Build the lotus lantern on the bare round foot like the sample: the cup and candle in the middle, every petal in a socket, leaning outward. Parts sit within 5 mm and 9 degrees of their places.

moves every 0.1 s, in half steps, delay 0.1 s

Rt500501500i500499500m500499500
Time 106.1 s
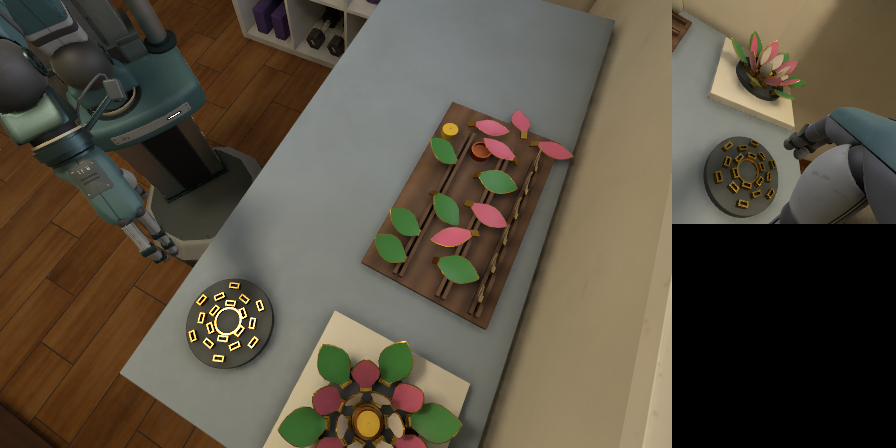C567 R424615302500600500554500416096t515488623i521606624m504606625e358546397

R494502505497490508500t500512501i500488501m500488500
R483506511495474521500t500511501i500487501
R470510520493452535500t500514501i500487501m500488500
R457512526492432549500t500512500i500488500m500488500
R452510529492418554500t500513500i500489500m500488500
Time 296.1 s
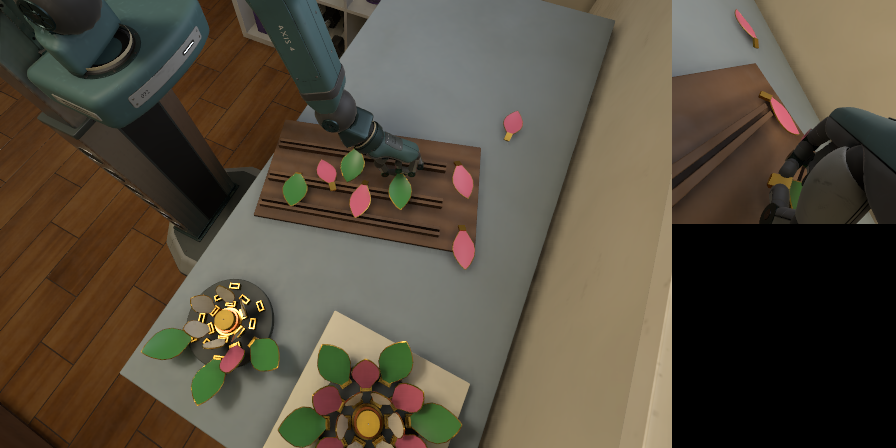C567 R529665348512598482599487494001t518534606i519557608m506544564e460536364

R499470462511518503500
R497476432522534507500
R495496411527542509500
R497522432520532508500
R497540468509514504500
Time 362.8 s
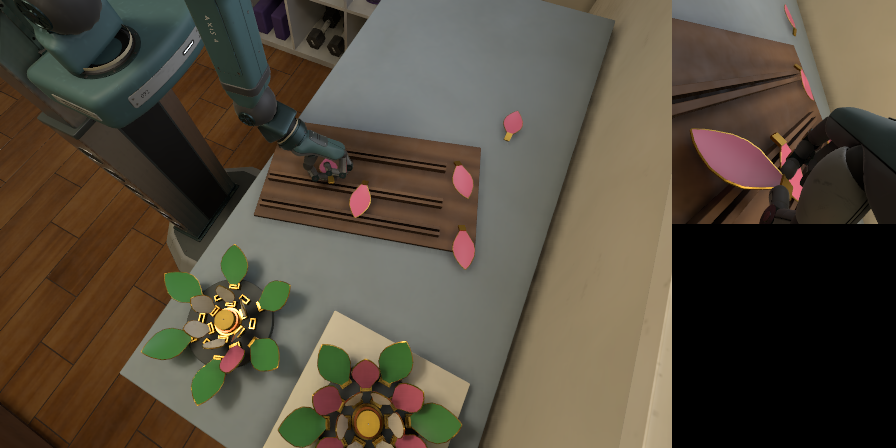C567 R490663346506594466600495506002t518534606i518558608m507544567e451526360

R497488508506506499500
R494478519514512497500
R491480531523520497500
R488490542532526497500
R486500548535530498500
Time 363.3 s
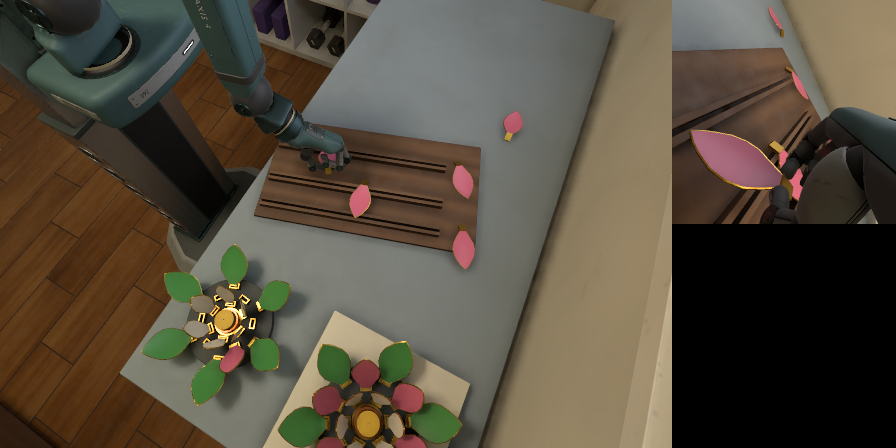C567 R489660351505597478600494494002t518534606i518558608m507544567e449522363

R485508546535530498500t500502499
R490528537528526497500t500503499i501496499
R495546525520516499500t500503498i501496498m500501498
R497548513509508500500
R498540505t500502499i500498499
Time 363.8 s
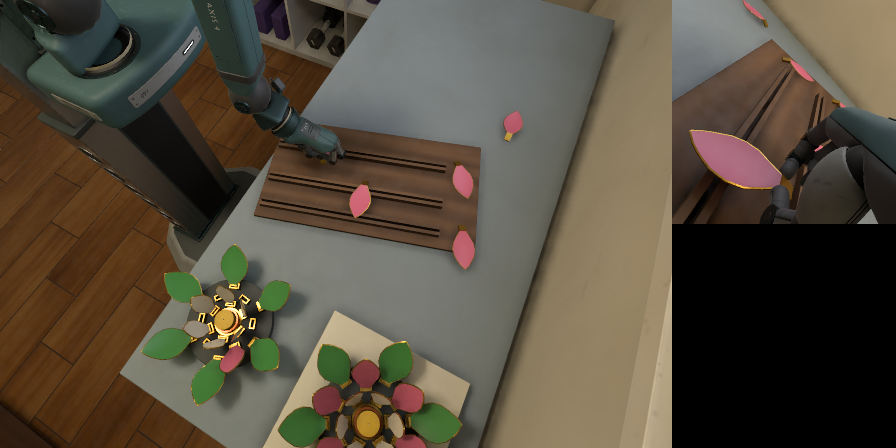C567 R486667361504600501596496472002t518534606i519558608m507544566e453526365

R499532503m500500501
R500526500t500501500
R500516500i500499500m500500501
Rt500499500i500501500m500500499
Rt500496502i500503500
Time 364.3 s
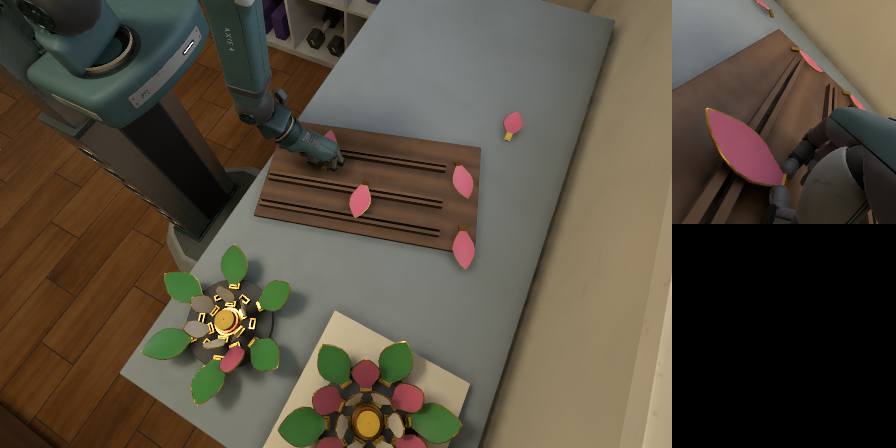C567 R486673361504600501596496471002t518534606i518558608m507544566e458534364

Rt500494501i500505499
Rt500493501i500507499m500499504
Rt500498499i499505500m500500506
Ri499502500m500500506
Rm500500505
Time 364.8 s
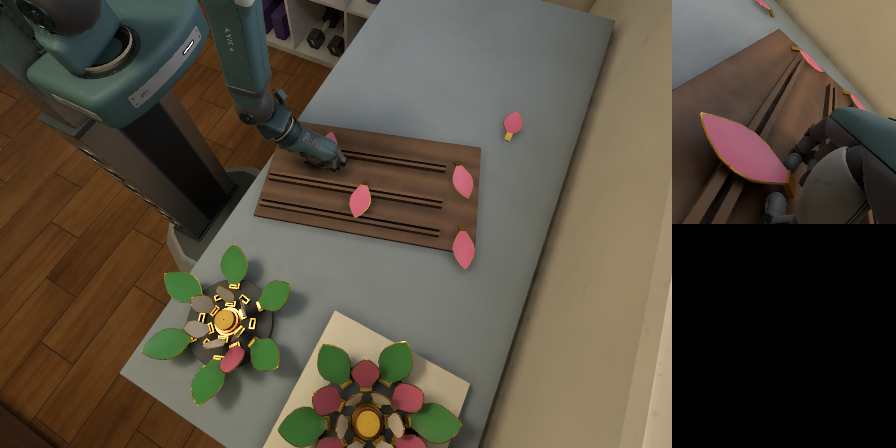C567 R486673361504600501596496471012t517528607i518565607m507544569e458534364

Rm500500504
hold
hold
R500478500t500499500i500501500
R503456496
